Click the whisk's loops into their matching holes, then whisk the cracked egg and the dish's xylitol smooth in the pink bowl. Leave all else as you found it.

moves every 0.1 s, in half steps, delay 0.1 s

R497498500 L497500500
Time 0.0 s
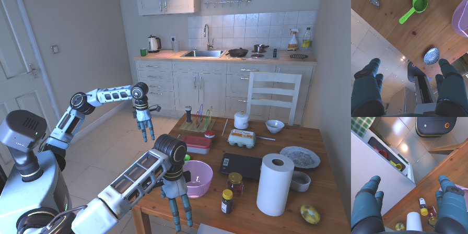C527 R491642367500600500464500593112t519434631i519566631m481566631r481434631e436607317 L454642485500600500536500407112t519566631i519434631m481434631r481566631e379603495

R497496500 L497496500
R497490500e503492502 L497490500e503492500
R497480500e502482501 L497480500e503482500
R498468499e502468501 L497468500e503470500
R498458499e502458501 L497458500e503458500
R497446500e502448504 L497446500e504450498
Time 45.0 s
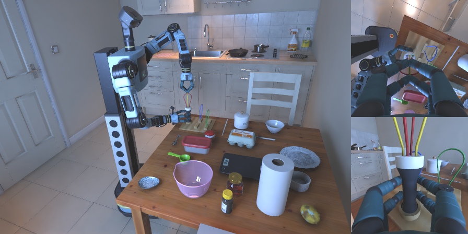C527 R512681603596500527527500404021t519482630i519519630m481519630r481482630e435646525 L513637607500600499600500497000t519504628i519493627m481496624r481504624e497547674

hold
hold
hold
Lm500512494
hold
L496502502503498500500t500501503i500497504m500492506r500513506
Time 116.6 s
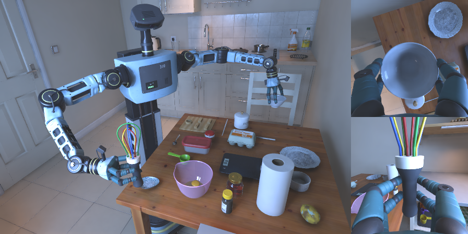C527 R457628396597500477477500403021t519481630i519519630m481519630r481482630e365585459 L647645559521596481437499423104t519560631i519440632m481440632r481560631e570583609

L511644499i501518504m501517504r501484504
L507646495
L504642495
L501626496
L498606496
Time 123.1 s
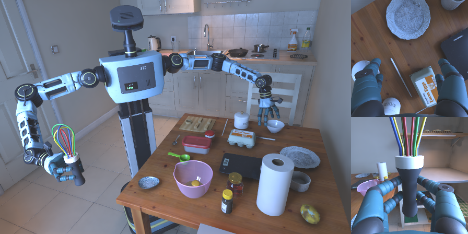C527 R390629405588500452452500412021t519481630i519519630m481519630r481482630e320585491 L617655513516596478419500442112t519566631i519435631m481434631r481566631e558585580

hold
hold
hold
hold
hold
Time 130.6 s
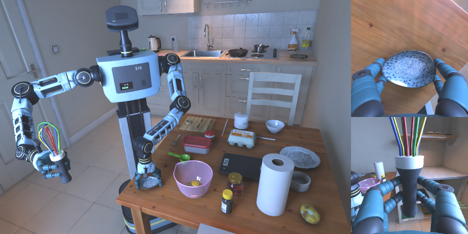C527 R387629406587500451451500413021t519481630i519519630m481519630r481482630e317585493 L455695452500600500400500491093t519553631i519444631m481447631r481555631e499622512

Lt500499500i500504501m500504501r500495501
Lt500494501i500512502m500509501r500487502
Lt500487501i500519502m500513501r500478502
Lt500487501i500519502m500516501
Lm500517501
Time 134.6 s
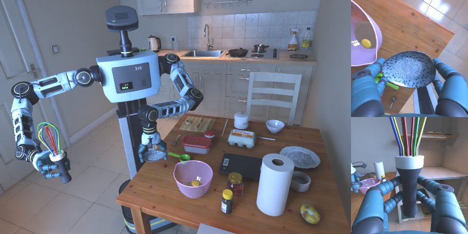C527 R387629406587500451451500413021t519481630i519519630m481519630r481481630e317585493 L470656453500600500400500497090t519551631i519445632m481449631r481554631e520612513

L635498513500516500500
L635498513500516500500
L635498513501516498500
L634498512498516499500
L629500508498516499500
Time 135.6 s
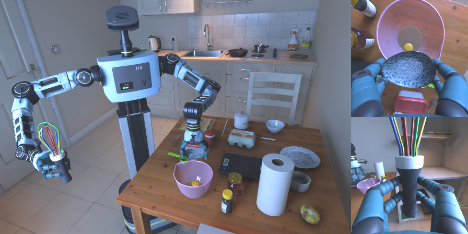C527 R387628406587500451451500413021t519481630i519519630m481519630r481481630e317585493 L513659451498599490401500516090t519551631i519445632m481449631r481554631e540608529

L490516420444500509500
L486504422440500508500e494532523
L487498430438500510500
L488492442441500509500
L491492457444500509500
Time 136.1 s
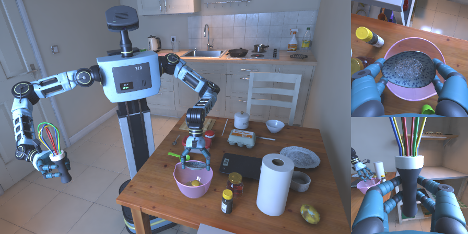C527 R387629406587500451451500413021t519481630i519519630m481519630r481481630e317585493 L511661434492588452401500517090t519551631i519445632m481449631r481554631e540613533

L494490469447500509500
L495490481450500508500
L495490493451500510500
L498490503451500510500
L498492512451500510500
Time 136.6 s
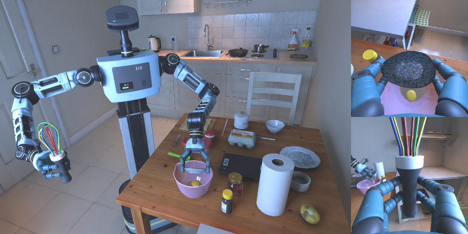C527 R387629406587500451451500413021t519481630i519519630m481519630r481481630e317585493 L510659429488567427401500516090t519551631i519445632m481449631r481554631e541618542

L500492516450500508500
L501492518450502508500e482544565
L501492518451502510500e469554565
L501494518453500508500e456560562
L502498520453500508500e447560557
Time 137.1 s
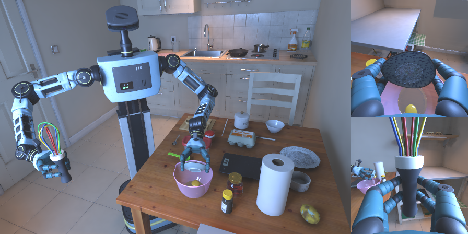C527 R387629406587500451451500413021t519481630i519519630m481519630r481481630e317585493 L510657431484539410402500517090t519551631i519445632m481449631r481554631e538626555

L502500520453498508500
L504500521453498508500
L504500521453498508500
L505496519451498507500e461528517
L505492519451500507500
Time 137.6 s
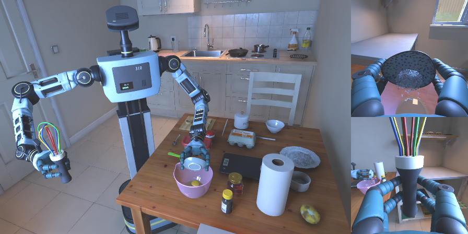C527 R387628406587500451451500413021t519481630i519519630m481519630r481481630e317585493 L511656434483512402401500517090t519551631i519445632m481449631r481554631e528635563

L505484519453498508500m501518501r501483501
L506478518453498508500e490508490
L503474518454498509500e494504482
L505474517457500509500e502500476
L503478515464500507500e501496473
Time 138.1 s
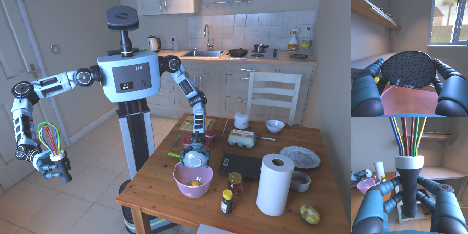C527 R387629406587500451451500413021t519481630i519519630m481519630r481481630e317585493 L511652437484480403401500517090t519551631i519445632m481449631r481554631e526636561

L501484511473500504500e503496477
L502488507483500502500e505494481
Le504496488
hold
hold
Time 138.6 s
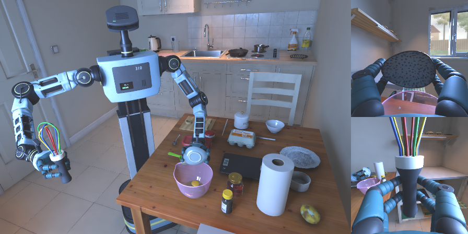C527 R387629406587500451451500413021t519481630i519519630m481519630r481481630e317585493 L512649438484466407401500517090t519551631i519445632m481449631r481554631e527635558

hold
hold
hold
hold
L501504498511500499500e512494504
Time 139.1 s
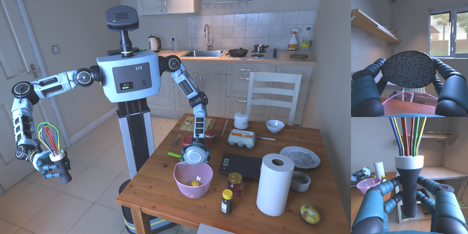C527 R387629406587500451451500413021t519481630i519519630m481519630r481481630e317585493 L512649438484466407401500517090t519551631i519445632m481449631r481554631e527635558

L499510494525498497500e522486510
L498516486550498492500e528482522
L498520478573500489500e514492527
L493514474589502484500
L490504474599504485500
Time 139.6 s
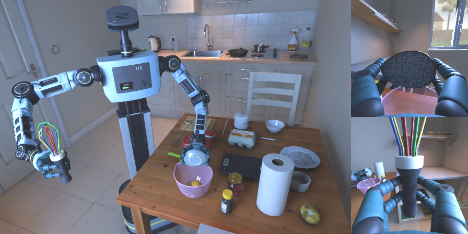C527 R387628406587500451451500413021t519481630i519519630m481519630r481481630e317585493 L512652435484492402401500516090t519551631i519445632m481449631r481554631e530634562

L491498480603504483500
L498494486606502483500e475502413
L505496497609498482500
L506494505607496481500
L489490517603494483500
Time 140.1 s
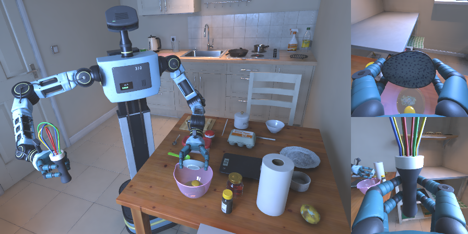C527 R387628406587500451451500413021t519481630i519519630m481519630r481481630e318585493 L509654430485558420402499518090t519551631i519445632m481449631r481554631e525635547

L462480526599492485500
L425468532591490488500e481426357
L396456540584486491500e473414361
L378450543577484490500e466406370
L370452547572482491500e456402383
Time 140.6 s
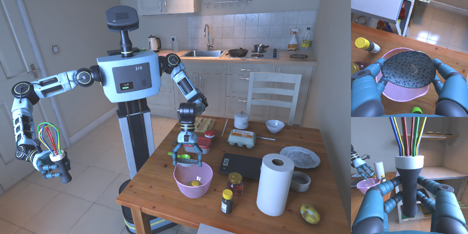C527 R387629406587500451451500413021t519481630i519519630m481519630r481481630e317585493 L498651436494595468401498511090t519551631i519445632m481449631r481554631e522621522

L367462547556482494500e453414406
L366472549539482496500e455428428
L362482551524480499500e460444448
L364494552513480500500e466454460
L377516548507482501500e467470471
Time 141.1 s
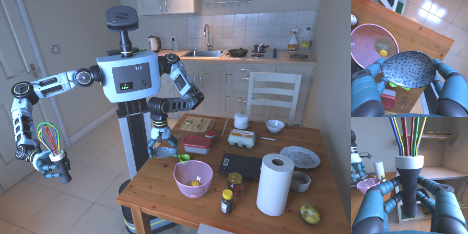C527 R387629406587500451451500413021t519481630i519519630m481519630r481481630e317585493 L472645446500600498400500499090t519551631i519445632m481449631r481554631e514608508

L396540540503486500500
L429576528502490501500
L458608517
L481634511
L495646506
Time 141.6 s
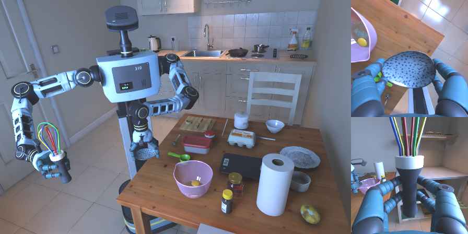C527 R387629406587500451451500413021t519481630i519519630m481519630r481481630e317585493 L455659452501600501400501491090t519551631i519445632m481449631r481554631e508610507

L499648504
L502644504
L502628504
L502608504
L503582502
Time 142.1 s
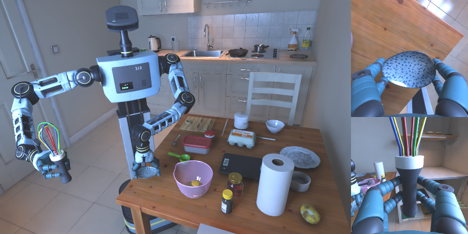C527 R387629406587500451451500413021t519481630i519519630m481519630r481481630e317585493 L454683452500600501400500491090t519551631i519445632m481449631r481554631e503617510

L503562502
L503542502
L503528502
hold
hold
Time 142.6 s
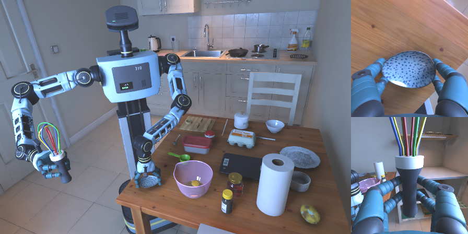C527 R387629406587500451451500413021t519481630i519519630m481519630r481481630e317585493 L455694452500600500400500491090t519551631i519445632m481449631r481554631e500620511

L500502503
hold
hold
hold
Lt500492501i501513501m501513501r501487501
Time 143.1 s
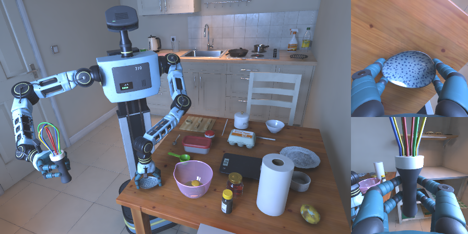C527 R387629406587500451451500413021t519481630i519519630m481519630r481481630e317585493 L455695452500600500400500491090t519551631i519445632m481449631r481554631e500620511

Lt500497501i500504501m500504501r500496501
Lt500501500i500499500m500499500r500501500
Lt500503500i500497500m500497500r500503500
Lt500505500i500496500m500495500r500505500
Lt500514500i500491500m500485500r500511500
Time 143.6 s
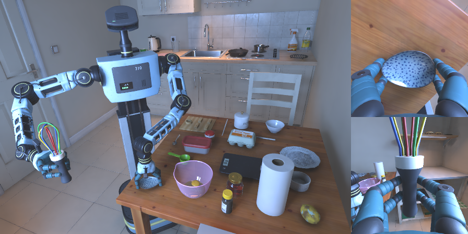C527 R387629406587500451451500413021t519481630i519519630m481519630r481481630e317585493 L455695452500600500400500491098t519555631i519441631m481446631r481557631e500620511

hold
Lt500507500i500495500m500492500r500506500
Li500499500
Lm500501500
hold
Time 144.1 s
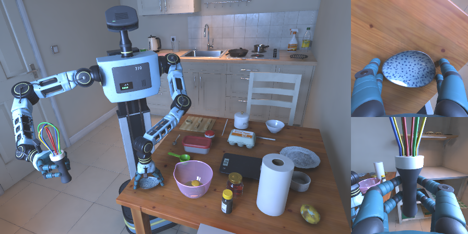C527 R387629406587500451451500413021t519481630i519519630m481519630r481481630e317585493 L455695452500600500400500491112t519566631i519434631m481434631r481567631e500620511

hold
hold
hold
L500496503
L502486504
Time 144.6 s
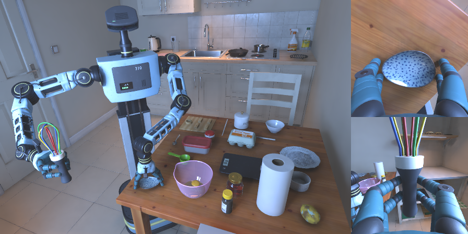C527 R387629406587500451451500413021t519481630i519519630m481519630r481481630e317585493 L455695452500600500400500491112t519566631i519434631m481434631r481567631e500620511

L503470502e507500501
L503450502
L503430502
L502408504
L503390505
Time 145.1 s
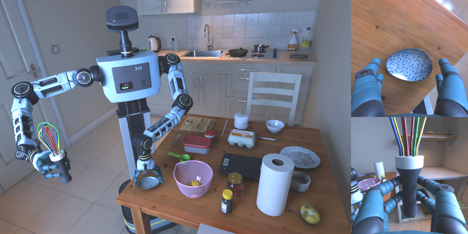C527 R387629406587500451451500413021t519481630i519519630m481519630r481481630e317585493 L455685452500600500400500491112t519566631i519434631m481434631r481567631e504618511

L513380506
L529378508500502500500
L560394515498506499500
L591412521497512500500
L617430527497514500500
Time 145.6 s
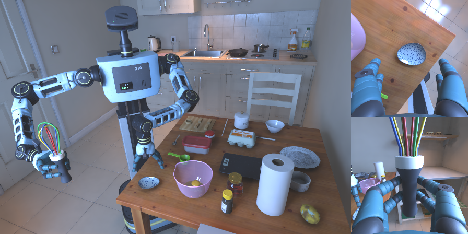C527 R387629406587500451451500413021t519481630i519519630m481519630r481481630e317585493 L462664453500600498400500493112t519566631i519434631m481434631r481567631e515612510

L633440529494516501500e601482553
L640446530494516501500
L641448531494518501500
L644450531496518499500
L644450531496518499500
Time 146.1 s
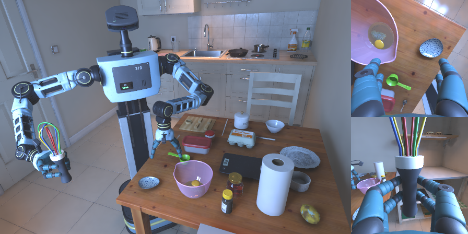C527 R387628406587500451451500413021t519481630i519519630m481519630r481481630e317585493 L488653458498600494400499505112t519566631i519434631m481434631r481567631e535608522

L644450531494516501500
L644448531494516501500
L644448531494516501500
L644448531494518501500
L643450530494518501500
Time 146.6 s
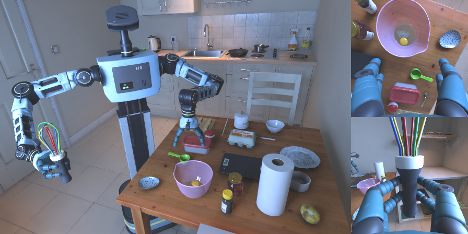C527 R387628406587500451451500413021t519481630i519519630m481519630r481481630e317585493 L513644463497599490401499515112t519566632i519434631m481434631r481567631e549600538

L643450530493516499500
L641450531493516499500
L641448531493516499500
L640448530493516499500
Rt500529485i501456467 L631452528494516501500
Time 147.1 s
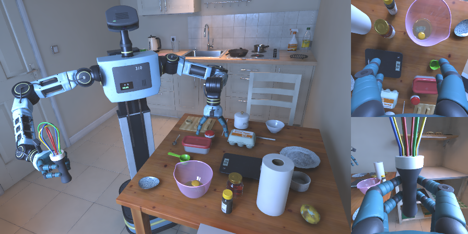C527 R387628407587500451451500413021t519481630i519519630m481519630r481481630e317585493 L543634469495599485404499527112t519566632i519434631m481434631r481567631e556592552

L609460523496512499500
L582470519496510499500
L550482512
L525490507
hold
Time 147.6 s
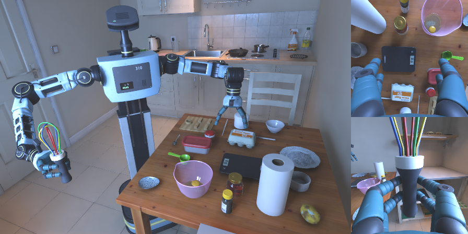C527 R387628407587500451451500413021t519481630i519519630m481519630r481481630e317585493 L558628471494598483406500534112t519566632i519434631m481434631r481567631e557589556

hold
hold
hold
R515496507491500505500
R535492510479500514500
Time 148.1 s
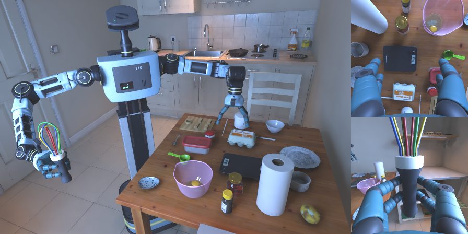C527 R387628406587500451451500413021t519481630i519519630m481519630r481481630e317585493 L559628472494598483406500534112t519566632i519434631m481434631r481567631e557589556

R569488517460500527500
R599482523444500537500
R623478529431500547500
R635476533425500552500
R641474536419500556500
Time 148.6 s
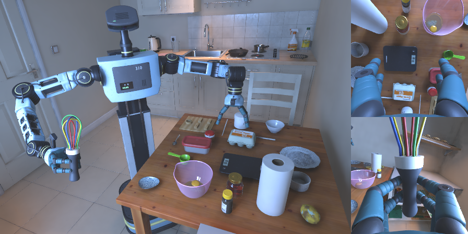C527 R405626410586503449455458421021t519481630i519519630m481519630r481481630e318587492 L559628472494598483406500534112t519566632i519434631m481434631r481567631e557589556

R643476535419500556500
R645476537418498557500
R643476535418498557500
R641476536418500557500
R639474534419500556500
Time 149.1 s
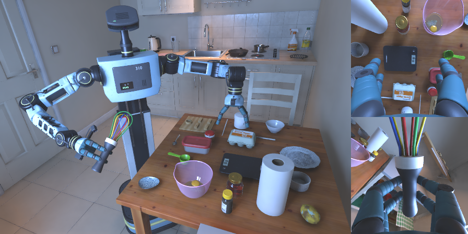C527 R431622415585508447479414453021t519481630i519519630m481519630r481481630e326608491 L559628472494598483406500534112t519566632i519434631m481434631r481567631e557589556

R640474533419500556500
R643476532421496557500
R645480534421492560500
R646484535423490564500
R646486535425488565500
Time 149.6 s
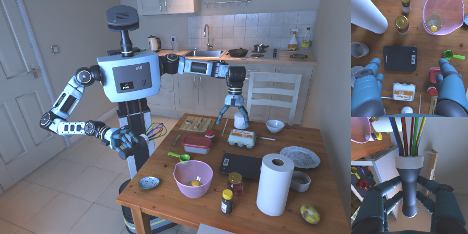C527 R458619421582511444517402505021t519481630i519519630m481519630r481481630e347624484 L559628472494598483406500534112t519566632i519434631m481434631r481567631e557589556

R646488535426486567500
R646488535426486567500
R646490535425486568500
R645490537425486568500e638450433
R645490537425486568500
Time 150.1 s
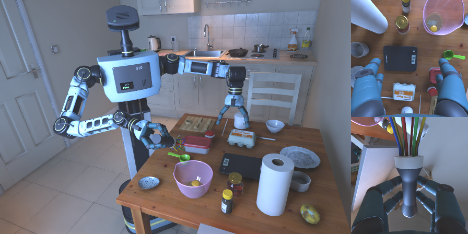C527 R487618426580519443553432551021t519481630i519519630m481519630r481481630e372621470 L559628472494598483406500534112t519566632i519434631m481434631r481567631e557589556

R643492535426486567500
R636496535430486565500
R614512530441488555500
R584532526455492543500
R549560519472494526500
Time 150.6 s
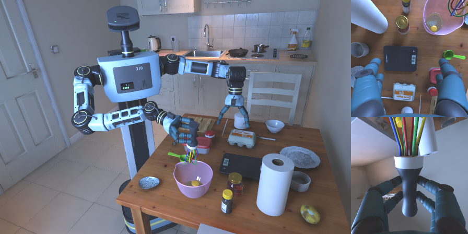C527 R514618432575525439565488575021t519481630i519519630m481519630r481481630e397611465 L559628472494598483406500534112t519566632i519434631m481434631r481567631e557589556

R520582513
R502596510495498506500
R495602506
R494602508e505536529
R492598507e505534529
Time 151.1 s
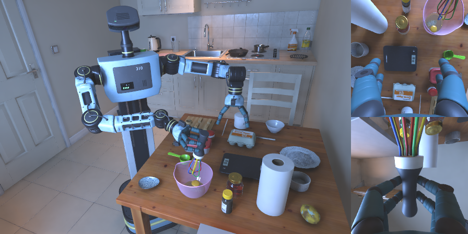C527 R518635433574526438564500577021t519481630i519519630m481519630r481481630e400617470 L559628472494598483406500534112t519566632i519434631m481434631r481567631e557589556

R492580507500500500500e504528524
R492560507
R493534505
R496516502
hold
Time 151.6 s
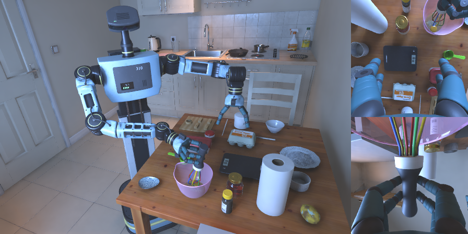C527 R517648434574526438564500577021t519481630i519519630m481519630r481481630e400621474 L559628472494598483406500534112t519566632i519434631m481434631r481567631e557589556

hold
hold
hold
hold
hold
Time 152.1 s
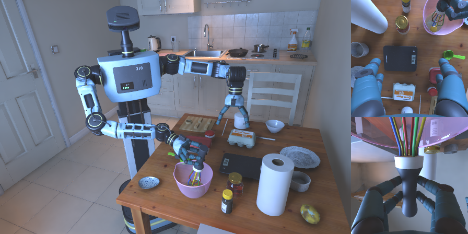C527 R517649434574526438564500577021t519481630i519519630m481519630r481481630e401621474 L559628472494598483406500534112t519566632i519434631m481434631r481567631e557589556

R494496501
hold
hold
hold
hold
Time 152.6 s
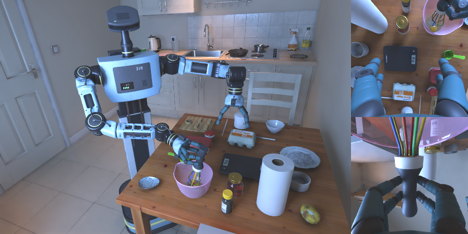C527 R517648434574526438564500577021t519481630i519519630m481519630r481481630e400621474 L559628472494598483406500534112t519566632i519434631m481434631r481567631e557589556

hold
R497502500
R497506500
R496508502
R498510503
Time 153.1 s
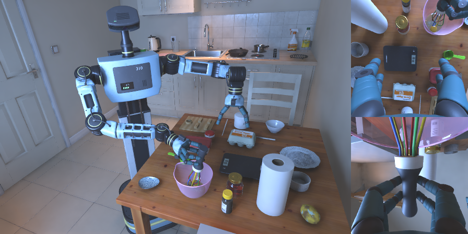C527 R517649434574526438564500577021t519481630i519519630m481519630r481481630e400621474 L559628472494598483406500534112t519566632i519434631m481434631r481567631e557589556

R498510503
R499510502
R497508500
R497508500
R496508502
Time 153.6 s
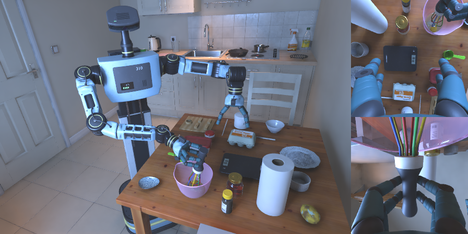C527 R517651434574526438564500577021t519481630i519519630m481519630r481481630e401622475 L559628472494598483406500534112t519566632i519434631m481434631r481567631e557589556

R496510502
R496498502
hold
hold
hold
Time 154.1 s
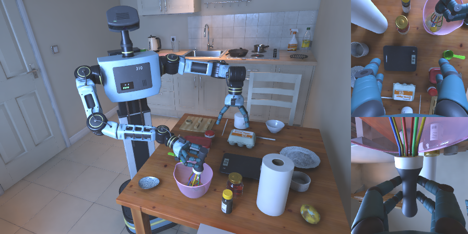C527 R517652434574526438564500577021t519481630i519519630m481519630r481481630e401622475 L559628472494598483406500534112t519566632i519434631m481434631r481567631e557589556

hold
hold
R519496482
R540496473
R538494507
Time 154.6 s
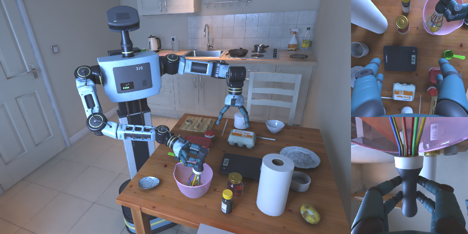C527 R519651432574526438564500577021t519481630i519519630m481519630r481481630e404621476 L559628472494598483406500534112t519566632i519434631m481434631r481567631e557589556

R513496557
R459496567
R417494536
R421496470
R459496423e474484474
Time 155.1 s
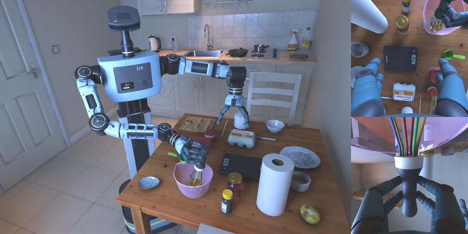C527 R513651438574526438564500577021t519481630i519519630m481519630r481481630e397624475 L559628472494598483406500534112t519566632i519434631m481434631r481567631e557589556

R526498426e543472494
R574498465e590472516
R572498532e576490527
R535496582e531510525
R466496578e462524503
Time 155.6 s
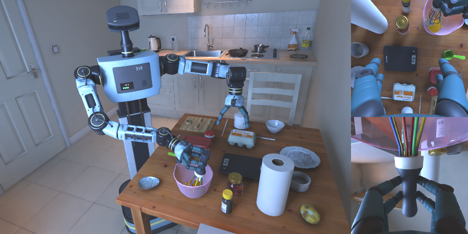C527 R522651434574526438564500577021t519481630i519519630m481519630r481481630e406621477 L560628472494598483406500534112t519566632i519434631m481434631r481567631e557589556

R418496539e420522485
R421496470e430504472
R462498423e476486476
R529496426e544476497
R574496465e589476520
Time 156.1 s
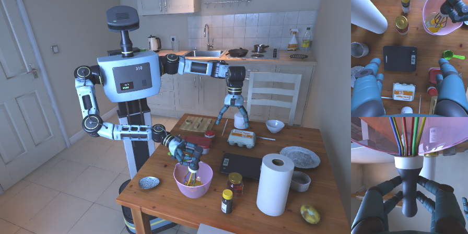C527 R513651431574526438564500577021t519481630i519519630m481519630r481481630e398622474 L559628471494598483406500534112t519566632i519434631m481434631r481567631e557589556

R571496533e574492529
R532496582e530512527
R466496578e463524504
R419496537e421522483
R421498470e432504473
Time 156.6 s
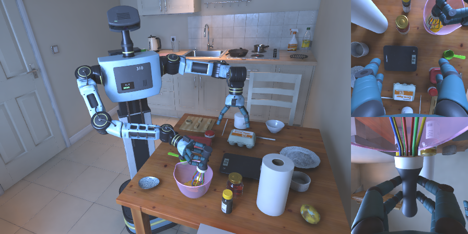C527 R519651439574526438564500577021t519481630i519519630m481519630r481481630e400623476 L559628472494598483406500534112t519566632i519434631m481434631r481567631e557589556

R462498423e476486476
R529498426e544476497
R576498466e590474518
R571498533
R532496582
